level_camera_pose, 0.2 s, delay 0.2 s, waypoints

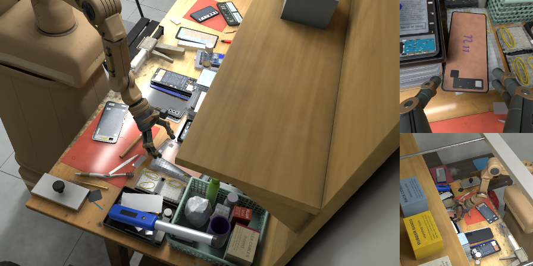R -10 868 619, 56 73 -39, -47 -11 -87, 74, tips 0 -45 122, 10 44 123, -10 44 123. Camera 904, 9 79 61, 99 -11 0
R498717405556573461453489413074t500500500i500500500m500500500

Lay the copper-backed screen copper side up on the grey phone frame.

R498717405557573462454489412050t500512500i500487500m500488500
